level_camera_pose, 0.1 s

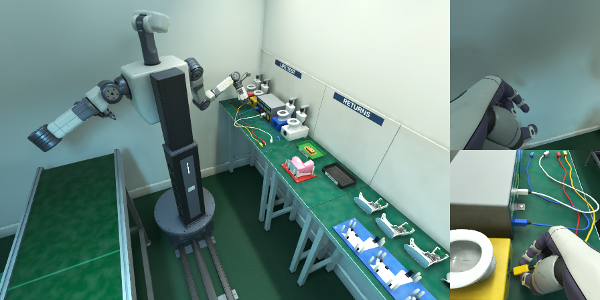R 172 851 1632, 47 84 27, 10 25 -96, 0, tips 5 37 123, 16 57 125, 7 45 63, -10 43 56, -22 42 51. L -731 769 1311, 51 82 26, 45 0 -89, 12, tips 15 -28 124, 15 -65 125, 6 -44 74, -10 -40 66, -22 -39 59. Base. Camera 894, -1 63 78, 100 2 0
R543713658547584527510525404000t500500500i500500500m500500500r500500500l500500500 L317692578551582526545500411012t500500500i500500500m500500500r500500500l500500500 B500500500

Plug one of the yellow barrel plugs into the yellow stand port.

R544713658547585525508524403000t511512497i502486496r500499500 Li499499500l501500500
